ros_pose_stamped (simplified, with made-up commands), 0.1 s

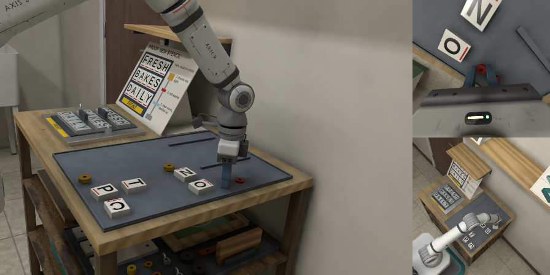R 653 -160 18, 0 0 -100, 74 67 0, 23. Base. Camera 72 -747 434, 61 71 -35, 78 -62 9
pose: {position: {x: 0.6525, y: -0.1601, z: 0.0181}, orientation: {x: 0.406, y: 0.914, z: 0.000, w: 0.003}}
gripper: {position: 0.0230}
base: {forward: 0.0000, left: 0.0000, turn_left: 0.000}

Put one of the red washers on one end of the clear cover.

pose: {position: {x: 0.6517, y: -0.1572, z: 0.0407}, orientation: {x: 0.406, y: 0.914, z: 0.000, w: 0.003}}
gripper: {position: 0.0147}
